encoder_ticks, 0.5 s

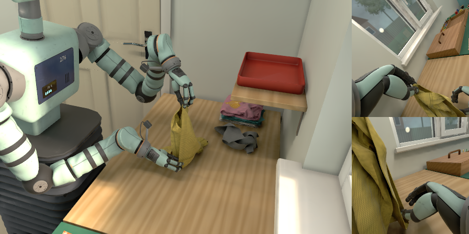R joints 21 -1 -42 96 -21 -72 143, 508 46 57, 60 60 -53, 70 -71 0, 20, tips 13 23 105, 18 55 105, 4 55 105. L joints 50 16 -10 120 75 -130 61, 511 81 271, 18 -10 -98, -86 47 -21, 0, tips 16 -35 104, 20 -47 105, 4 -46 105. Torso joints 229. Base. Camera 726 -720 723, -25 82 -52, 95 30 2
2290,2041,1568,3143,1807,1232,3677,20,13,23,105,18,55,105,4,55,105,2622,2225,1935,3415,2897,571,2738,0,16,-35,104,20,-47,105,4,-46,105,229,0,0,2048

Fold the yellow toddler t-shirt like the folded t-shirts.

2347,2035,1549,3081,1815,1201,3744,20,13,23,105,18,56,105,4,55,105,2622,2225,1935,3416,2898,571,2738,0,15,-54,94,17,-32,98,4,-40,102,229,0,0,2048
